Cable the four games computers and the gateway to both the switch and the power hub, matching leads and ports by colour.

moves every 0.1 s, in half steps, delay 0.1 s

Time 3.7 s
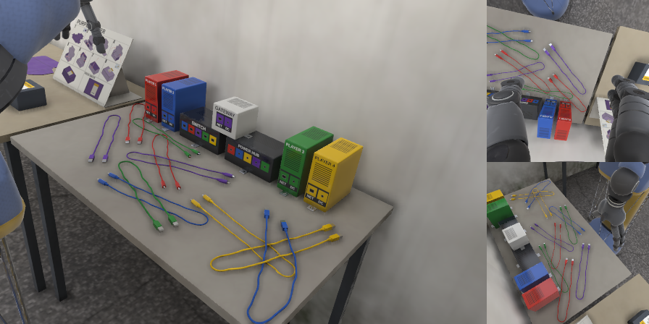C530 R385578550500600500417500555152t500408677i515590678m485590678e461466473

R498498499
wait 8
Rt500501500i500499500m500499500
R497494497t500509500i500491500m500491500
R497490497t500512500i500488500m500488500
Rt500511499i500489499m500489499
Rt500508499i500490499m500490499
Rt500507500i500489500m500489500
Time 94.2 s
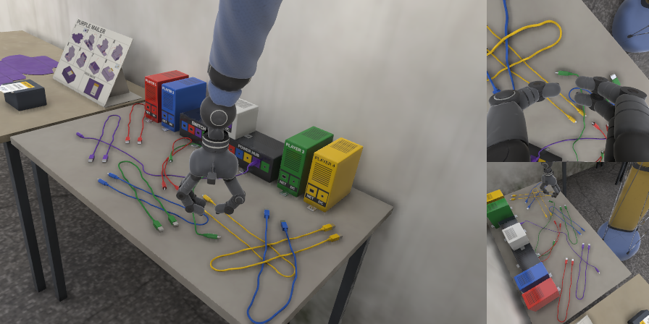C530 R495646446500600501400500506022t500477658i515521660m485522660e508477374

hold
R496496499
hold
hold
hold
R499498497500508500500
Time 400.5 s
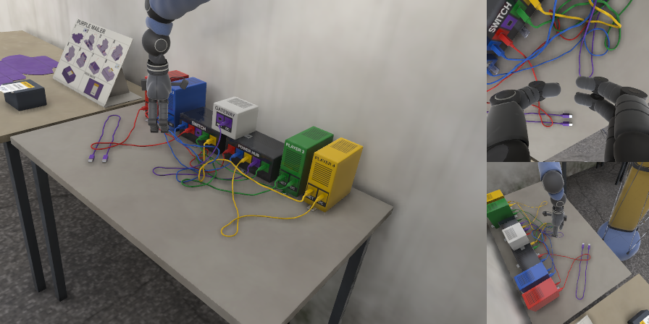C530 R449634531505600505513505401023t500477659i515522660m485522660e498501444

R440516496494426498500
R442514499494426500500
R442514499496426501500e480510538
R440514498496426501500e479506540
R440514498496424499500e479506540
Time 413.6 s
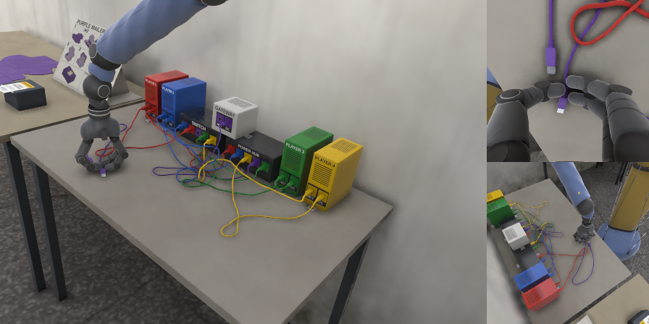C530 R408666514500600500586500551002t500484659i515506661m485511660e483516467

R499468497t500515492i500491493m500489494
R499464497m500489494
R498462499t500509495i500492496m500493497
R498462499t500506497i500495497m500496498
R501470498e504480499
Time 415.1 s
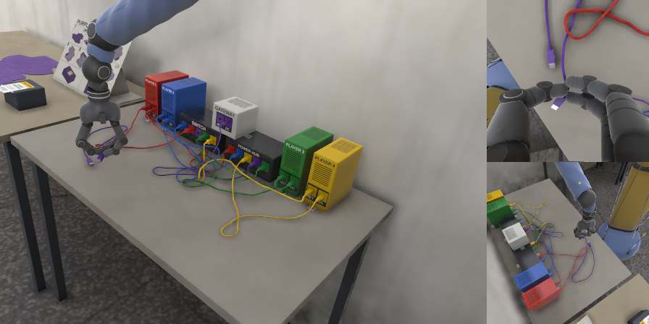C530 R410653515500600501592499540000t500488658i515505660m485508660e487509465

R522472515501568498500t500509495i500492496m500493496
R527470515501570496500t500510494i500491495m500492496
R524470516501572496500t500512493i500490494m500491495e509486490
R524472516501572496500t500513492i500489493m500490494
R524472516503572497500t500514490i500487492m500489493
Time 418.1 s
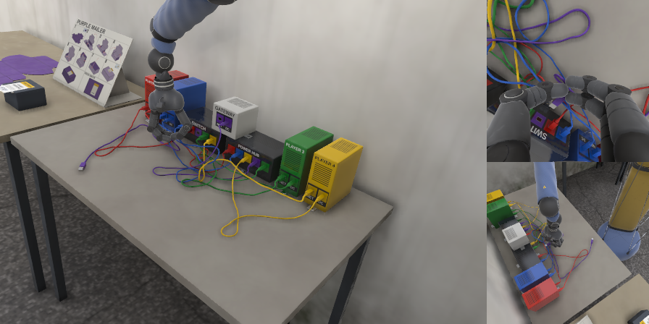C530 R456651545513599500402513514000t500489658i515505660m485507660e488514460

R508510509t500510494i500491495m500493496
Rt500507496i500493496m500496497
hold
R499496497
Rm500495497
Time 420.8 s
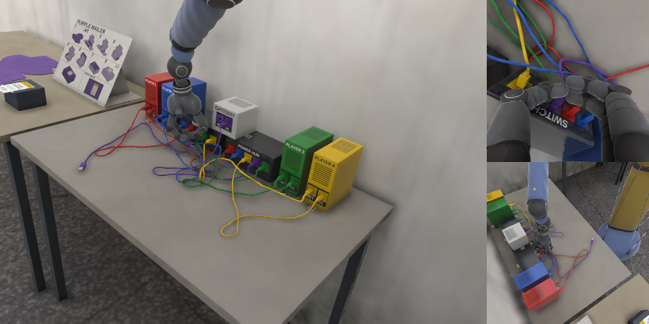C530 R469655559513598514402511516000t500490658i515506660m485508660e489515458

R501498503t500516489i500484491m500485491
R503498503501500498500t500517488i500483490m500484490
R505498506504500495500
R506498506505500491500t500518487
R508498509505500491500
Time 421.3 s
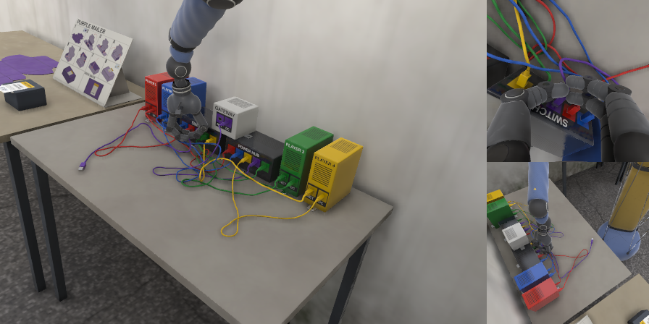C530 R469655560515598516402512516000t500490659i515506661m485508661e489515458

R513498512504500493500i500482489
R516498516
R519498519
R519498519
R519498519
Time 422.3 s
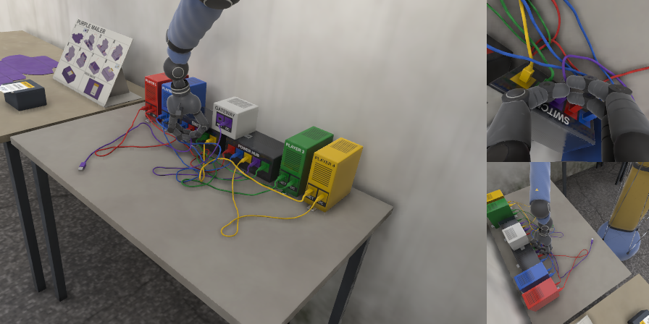C530 R470655561519596518402517514000t500492658i515507661m485510661e489516459

R501498503t500503494i500496495m500495495
R498496499t500490500i500510498m500507498
R497496497t500486502i500515500m500512500
R497492497t500484504i500516501m500514501
R497490495t500484504i500511502m500513502
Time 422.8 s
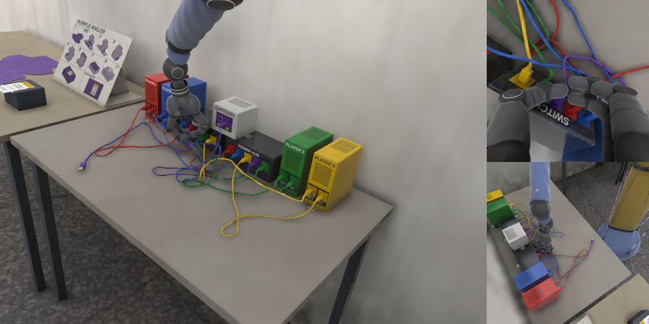C530 R470655561520596518403517515003t500487656i515513658m485512658e489516458

R494494492t500488503i500504501m500510502
R494494492t500492501i500500501m500507501
Ri500499500m500504501
Rm500501501
Rt500500501m500496500
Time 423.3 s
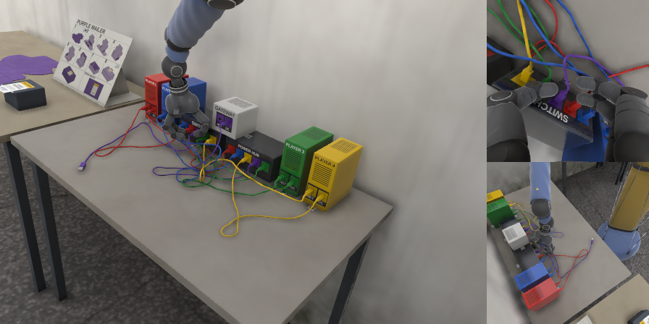C530 R469654560520596518403517516030t500472659i515522660m485527660e490515457

Rt500501501m500495500
Rt500502501
Rt500503500
Rt500503500
R497494497
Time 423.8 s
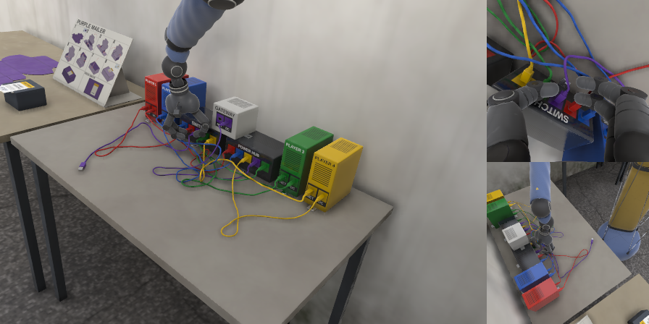C530 R469654560520596518403517516025t500474659i515522660m485522660e490515457

R494486494t500502500
R488472486499500504500
R480462477496500505500e509480492
R469456465492492506500
R458456462487482507500
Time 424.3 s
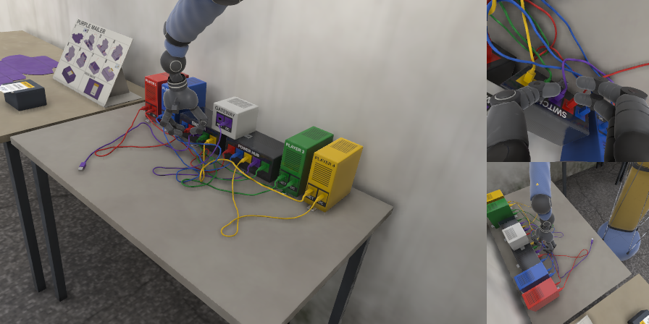C530 R466649557517597517402515515023t500476659i515522660m485522660e491513455

R452464460484466505500
R449474463484452503500
R449484467485438500500
R452492472489432496500
R450494474490428497500
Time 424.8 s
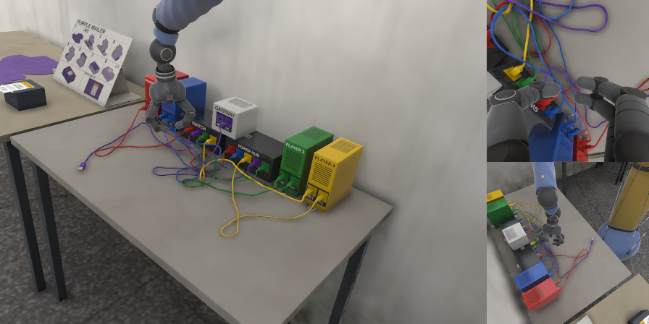C530 R454642548510599510404512474023t500477659i515522660m485522660e493509454

R451496474490428497500e494494513
R451494474490428497500
R451494474491428495500
R454496473491428495500
R452496472490428497500
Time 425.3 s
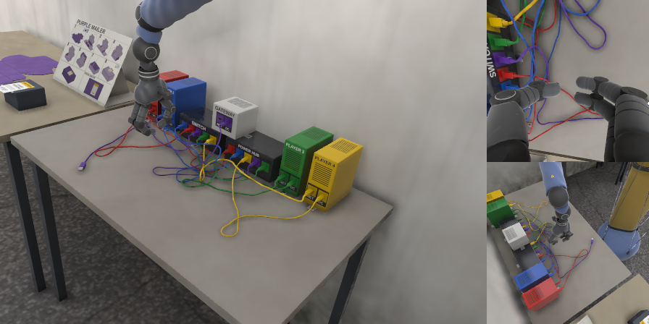C530 R442642542509599508440512421023t500477659i515522660m485522660e492507456

R451498474492428500500e493494515
R451498474492428500500
R451496474492428498500
R450496474492428498500
R451496474494428500500
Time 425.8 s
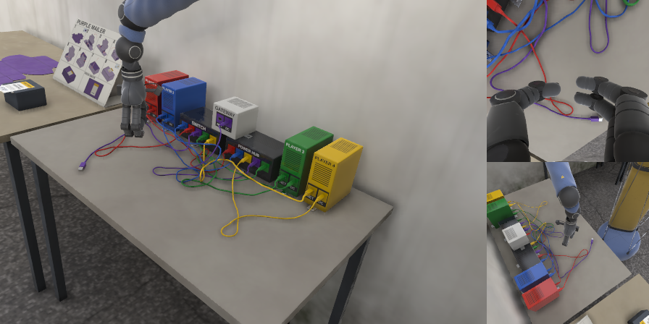C530 R430642535507600505502505400023t500477659i515522660m485522660e490506460

R454496473494428500500
R452496472494428500500
R450498474494426500500e490498518
R451498474494428500500e487498521
R453498475496428501500e488498519
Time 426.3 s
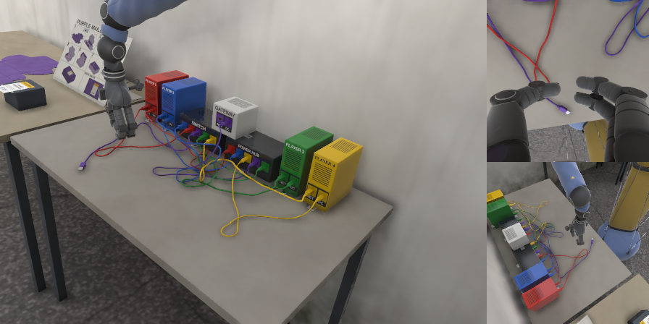C530 R418642529504600503563500422023t500477659i515522660m485522660e488506464

R453500475496428501500e488502517
R452504472496426501500e488502519
R451506474496428501500
R453508475496428501500
R453508475497428503500
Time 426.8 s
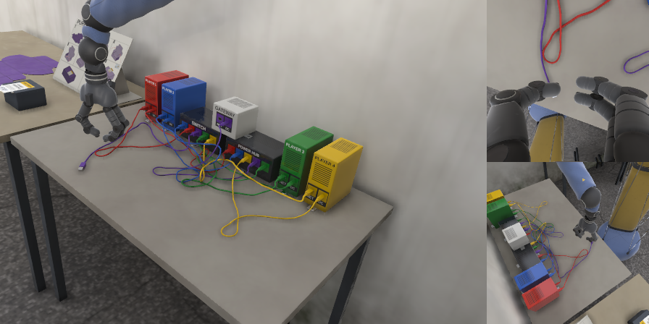C530 R406643523503600502597498476023t500477659i515522660m485522660e484506470

R453508475497428503500
R459508477497434501500
R464506480497444501500e485500521
R473504485499460502500
R482500490499476502500
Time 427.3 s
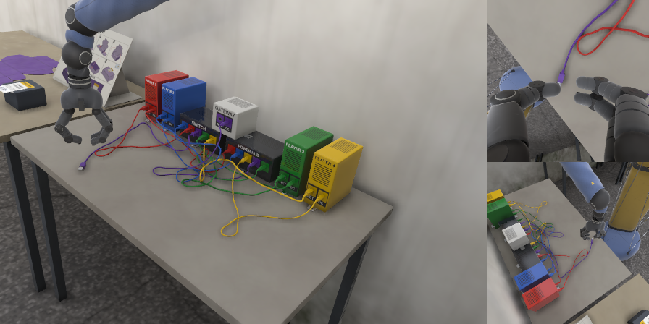C530 R395646518501600500594499533023t500477659i515522660m485522660e480508475

hold
R497498495500496500500
hold
hold
hold
R496506501
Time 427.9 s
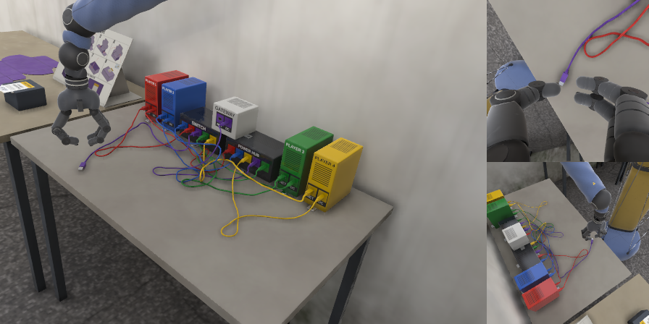C530 R394646517501600500591499541023t500477659i515522660m485522660e479508476

R494516505
R491532510
R489544513499498502500
R488552513
R491552510
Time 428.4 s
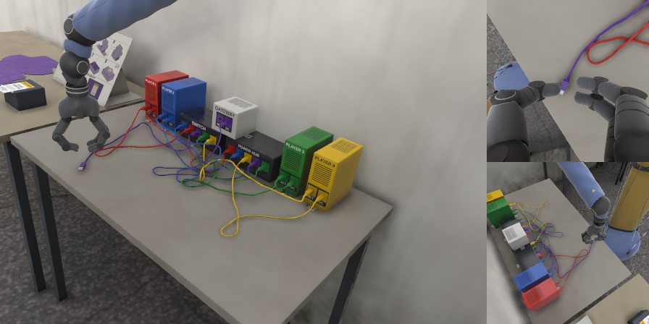C530 R392655519500600499591500541023t500477659i515522660m485522660e476512479

R494546506
R498538499
R498526499
R497520497
R498512499
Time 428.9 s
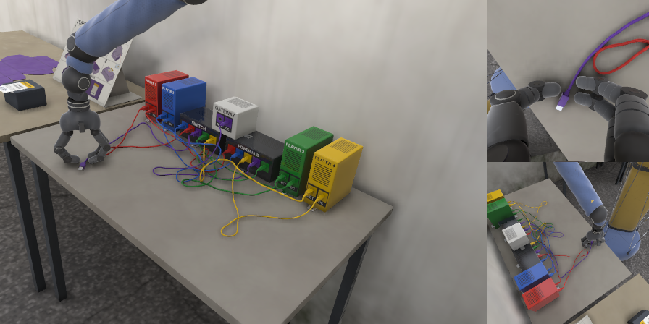C530 R392665521500600499591501541023t500477659i515522660m485522660e473518481

R499506497
hold
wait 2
R498502499t500504500i500496501m500495501
R498500499m500495500
Rt500504500i500496500
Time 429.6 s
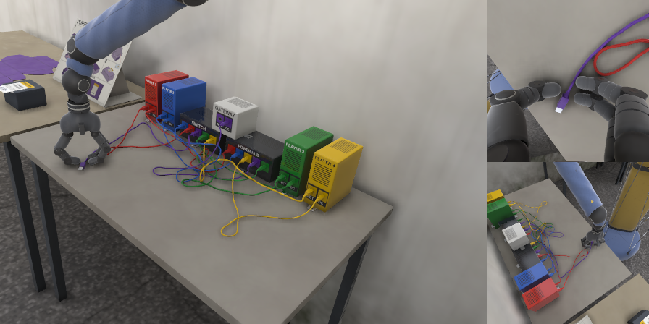C530 R392666521500600500591500541021t500477659i515521660m485521660e472519481

Rt500503500i500495500m500495500
R497498497t500503500
Rt500503500i500496500m500496500
Rt500504500i500496500m500496500
Rt500504500i500496500m500496500
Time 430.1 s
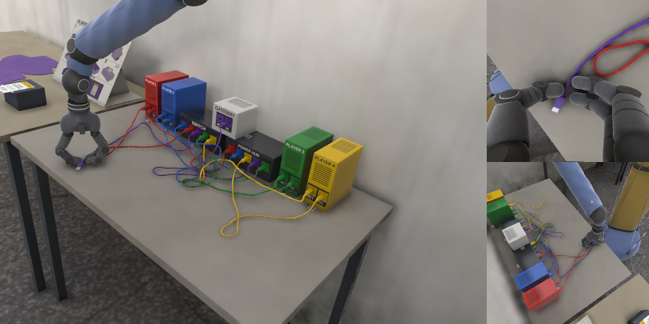C530 R391666521500600500591500541009t500483658i515515660m485514660e472519481

Rt500504500i500496500m500496500
Rt500504500i500496500m500496500
Rt500499500i500496500m500500501
Ri500495500m500501500
R498496499i500495500
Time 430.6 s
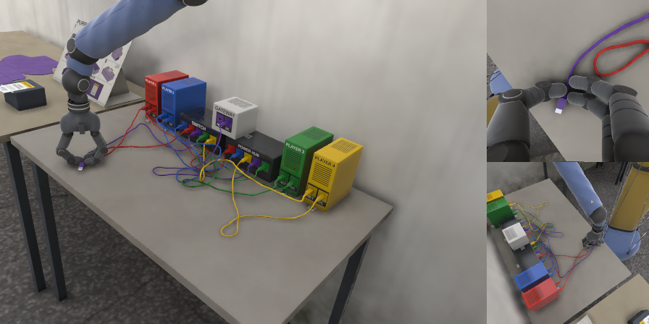C530 R391666521500600500591501541002t500486659i515511660m485510660e472519481

R499490497i500495500
R497484497i500495500
R499476497t500504499i500498499m500498499e504484501
R498468499t500509495i500495496m500493496
R498462499t500515491i500491493m500489494
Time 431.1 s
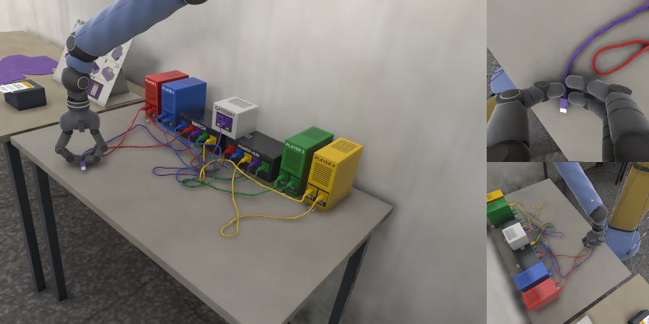C530 R391664521500600500591501541001t500484659i515505660m485511660e473517481

R497462497i500490494m500489495
R498462499t500511494i500491495
R499470497t500511493i500490495
R499478497t500512493m500492496
R498488499
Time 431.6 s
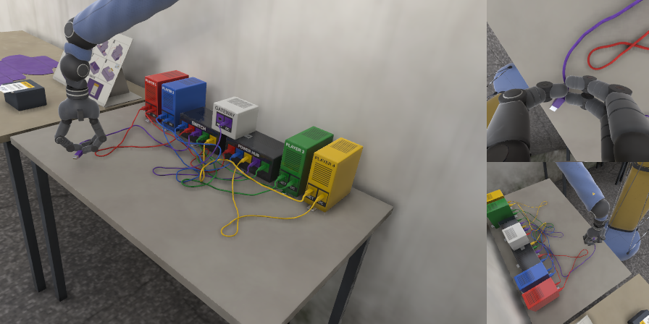C530 R391655521499600500591501541000t500488658i515505659m485506659e475513480

Rt500513492i500489494m500491495
Ri500488494
Rt500513492
R499496497i500488493
R503490499500506500500t500514491m500490494
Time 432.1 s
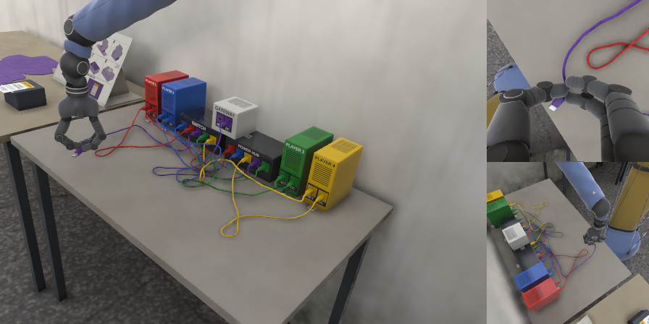C530 R391654521499600500591501541000t500489658i515505660m485506659e475512480

R507482498501516498500i500487493
R515470498501532498500
R521460500501548498500
R529448501500562500500
R534442500500570500500e532472464
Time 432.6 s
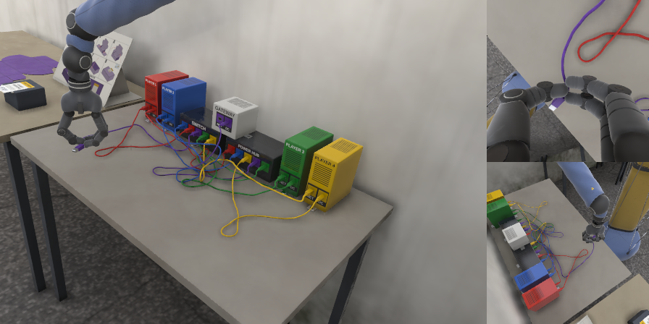C530 R395649521500600500598500521000t500489658i515505660m485506659e478510477

R534438500501572498500
R533436502501572498500
R533438502501574498500
R535440503501574498500
R537444501501574498500
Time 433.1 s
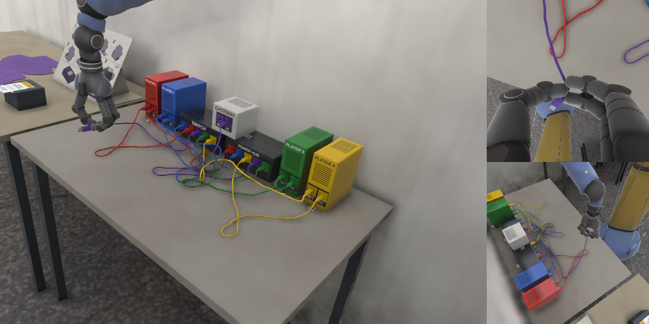C530 R404634522500600501591500458000t500489658i515505660m485506659e486503467

R539448504501574498500e525474466
R545458504500574500500
R551470504500574500500
R560484502501574498500
R566492504501574498500t500513492i500488493m500491495
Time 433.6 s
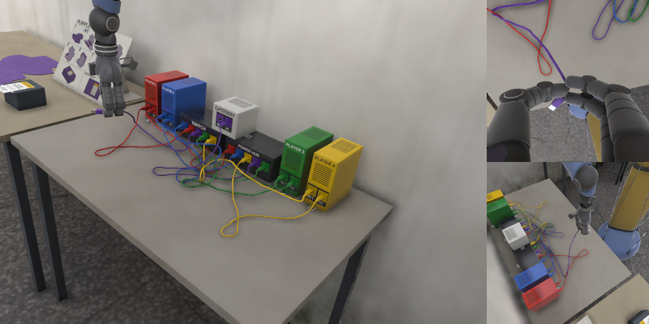C530 R416622523501600501545501411000t500489658i515505660m485506659e492498458

R568498504500572500500t500511493i500490494m500493496
R568498504502572501500t500509495i500492496m500495497
R566498504503572499500t500506496i500494497m500496498e519494460
R566496504503574499500t500504498i500496498m500498499e515492465
R566496504503574499500e515494465
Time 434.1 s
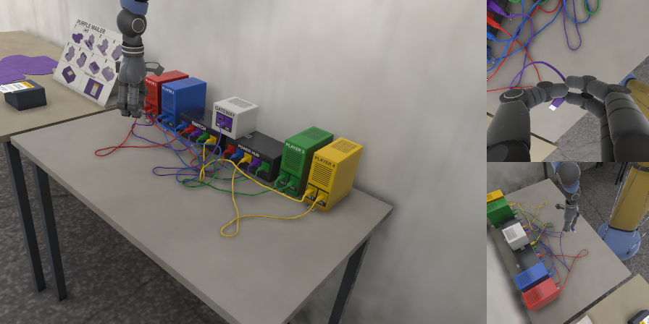C530 R434622524501600501481501402000t500489659i515505660m485506659e498497447

R568498503503574499500i500495498e516494463
R568498503503572499500t500505497i500495497m500497498
R568498504502572501500t500506497m500496498
R566504504502574501500t500507496i500494497
R566508504504574499500
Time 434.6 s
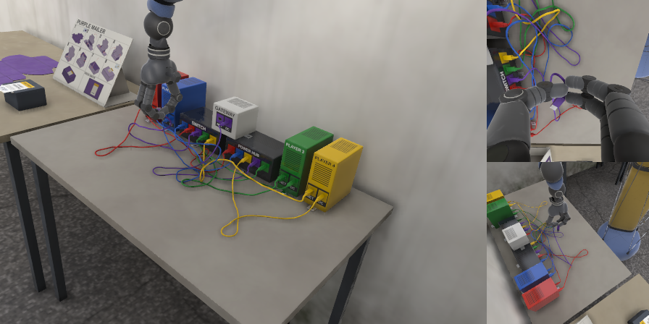C530 R452622526502600502425502434000t500488659i515505660m485507660e501496438

R564510503504574499500i500493496m500495497
R564512503502572501500t500508495
R561516506502564501500m500494497
R553520510502552501500t500509495i500492496
R542522513503536499500t500509494i500492495
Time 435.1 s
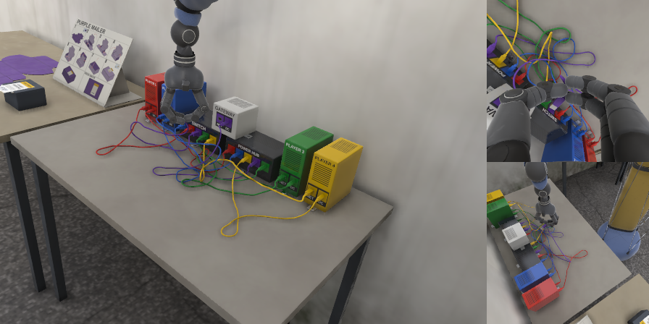C530 R469626527502600502400502493000t500489659i515505661m485506660e503497432

R531520516503522499500t500510494i500491495m500493496e495502515
R517516512503510499500
R510508509t500509494
R504504501t500507496i500493497m500496498
R498498499500500500500t500505498i500495498m500498499
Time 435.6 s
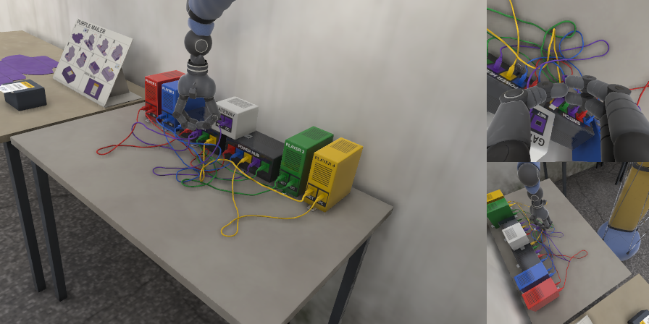C530 R477631531502600503401502512000t500489659i515505661m485506660e502497434

R497496497t500504498i500496498
hold
hold
Rt500505497i500495497m500497498
Rm500496498
Rt500506496i500494496
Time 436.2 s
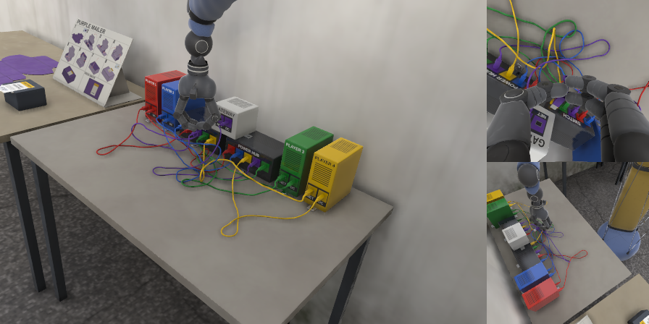C530 R477632531502600503401502512000t500489659i515505661m485507660e502497435

Rt500507496
Rm500495497
R500496500t500507495i500493496
R506496506t500508495m500494497
R514496515
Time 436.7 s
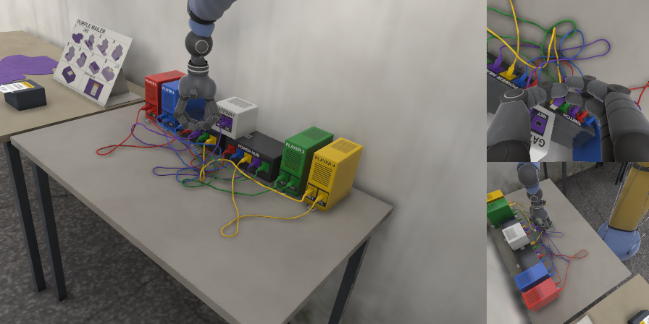C530 R477632531502600503401502512000t500489659i515505661m485506660e502498435

R525498529501498498500
R530498539503498497500t500506496i500494496m500496497
R530498537t500504498i500496498m500498499
R526496529
R517496520501498498500
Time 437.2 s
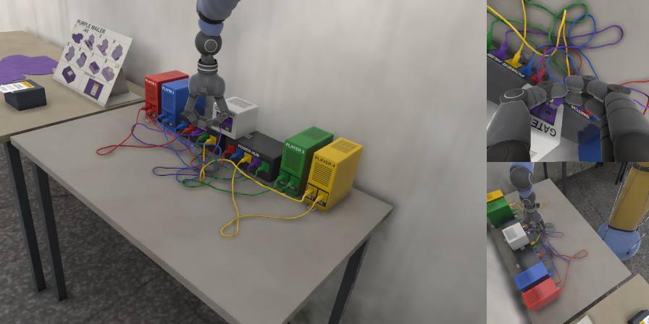C530 R485632540503600504401502511000t500489659i515505661m485507660e501499439

R508498513
R506500508t500505497i500495497m500497498
R505502506503500499500m500496498
R506502506505500497500t500505496i500494496m500495497
R508500507508502494500t500506496i500493496m500494497
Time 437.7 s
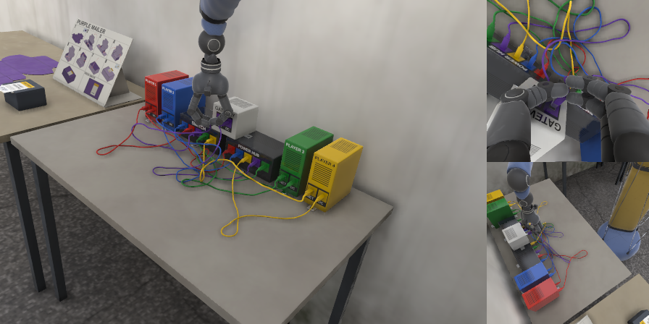C530 R486632542504600505401504510000t500490659i515506661m485508661e499499442

R508500509508502494500
R508498509506500495500
R508498509503500497500t500506496i500491496m500492496
hold
Rt500507495m500490495
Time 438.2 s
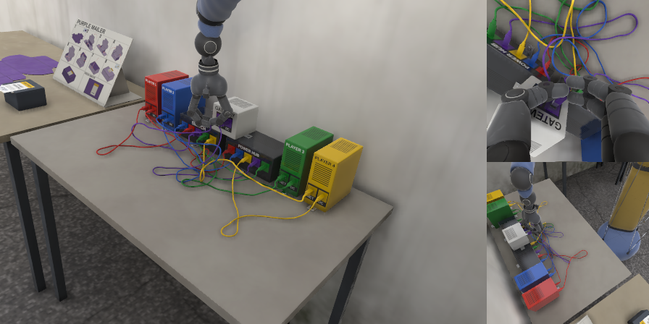C530 R487633543508599509401507510000t500491658i515506661m485510661e500499440

hold
Rt500508495i500490495
R505498506
R502498501t500509494i500489494m500489494
R495496494
R490496486499502502500
R480496477497502503500t500510493i500488493m500489493
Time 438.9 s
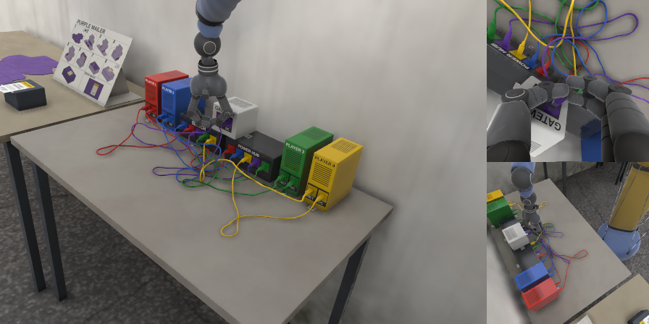C530 R487633542508599510401507511000t500491658i515506661m485509661e501499439

R473494466494500505500
R470492463494500505500t500511493i500487493m500489494
R471494466494500505500t500512492
R475496473494500505500
R481496479t500513491i500486492m500488493
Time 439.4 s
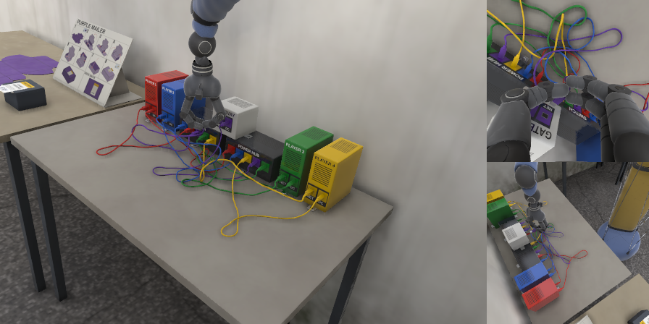C530 R481632536505600506401505511000t500490659i515506661m485507661e502498436

R489496488
R495498494499500502500t500514490i500485491m500488492
Rm500487492
R499496497
hold
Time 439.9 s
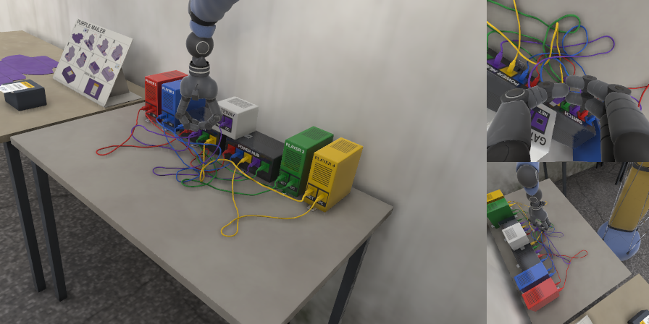C530 R479633533503600504401503511000t500490659i515506661m485507661e502498435

hold
hold
R503496503503498497500
R511494512507494492500
R519494521512488487500
R525494527516486484500
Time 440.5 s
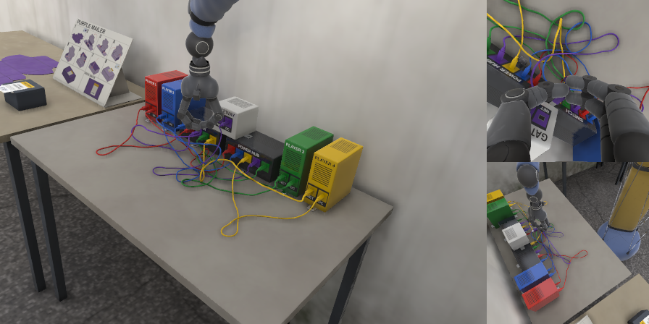C530 R480632535507600508400506508000t500490659i515506661m485507661e502498435

R526494525513488485500
R522496524509494490500
R515498517
R508498513
R504498508
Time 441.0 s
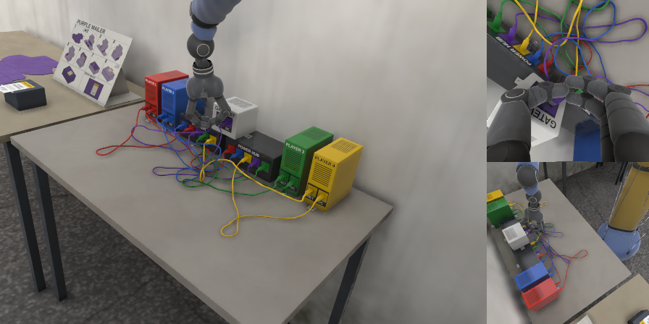C530 R486632541514598516401514502000t500490659i515506661m485507661e502499434

R502498507503498499500t500513491i500486492m500489493
R503498505503498497500t500510494i500489494m500491495
R505496504506500495500t500507495i500491495m500494496
R503496503506502495500t500508495i500490495m500493496
R503496503506500495500t500510494i500489494m500491495
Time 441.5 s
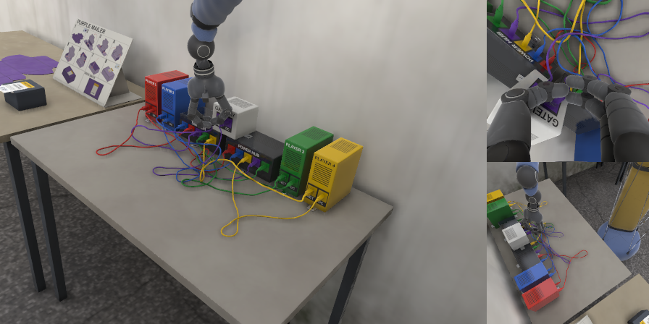C530 R488632543516597518401516502000t500490659i515506662m485507661e502499434

Rt500511493i500488493m500490494
Rt500513491i500487492m500489493
Rt500514490i500486491m500488492
Ri500485491m500487492
Rt500516488i500483489m500485490
R501494503t500518487i500482488m500484490
R503494505
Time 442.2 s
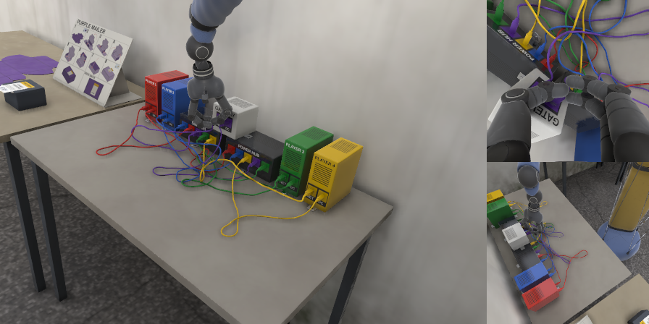C530 R488633543517596520402517502000t500490659i515506661m485507661e502499434

R506494506
R510494509e496496513
R511494512
R514494517
R512498514
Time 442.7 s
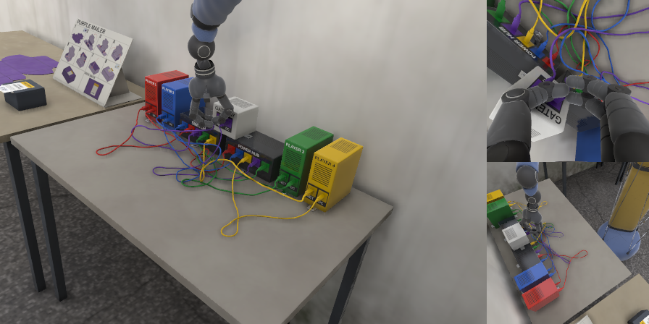C530 R489632545517596520402517501000t500491659i515506661m485507661e502498435

R515496517
R517496520
R518498522
hold
hold
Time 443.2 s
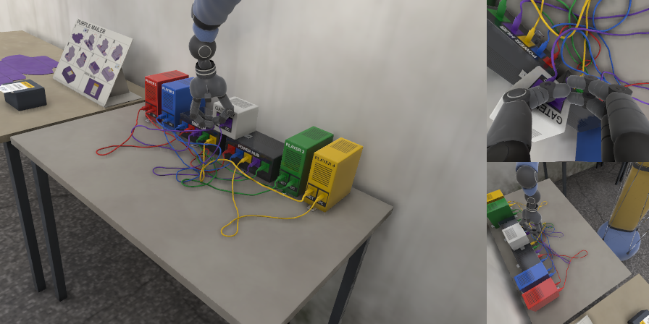C530 R489632545517596520402517501000t500493659i515508661m485509661e502498435

hold
R509496511t500513489i500483490m500484491
R501496503t500502494i500495494m500495495
R498496499t500489500i500509498m500508498
R497494497t500485500i500514499m500513499
Rt500483502i500516501m500514502
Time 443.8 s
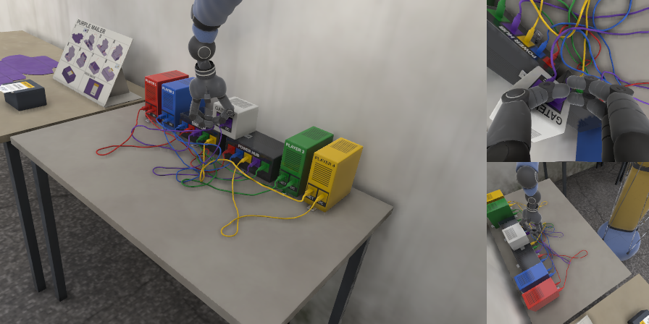C530 R489633545518596520402518501000t500491656i515508659m485509658e502498435

R495488496t500485502i500511501m500508501
R495488494t500488503i500503501
R495490494t500492502
Rt500496501i500498500m500499500
Rt500499500
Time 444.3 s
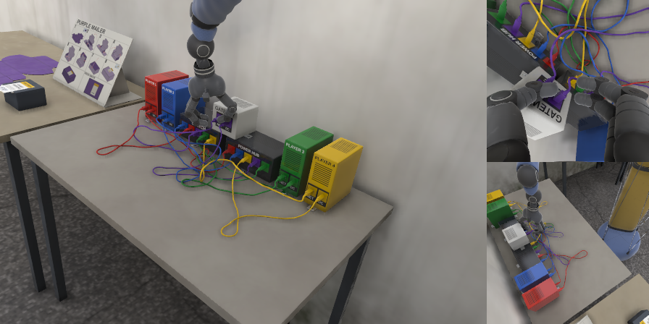C530 R489631544518596521402518502028t500472659i515523660m485522660e502498434

Rt500501500
Rt500502500
Rt500504500
Rt500504500
Rt500504500
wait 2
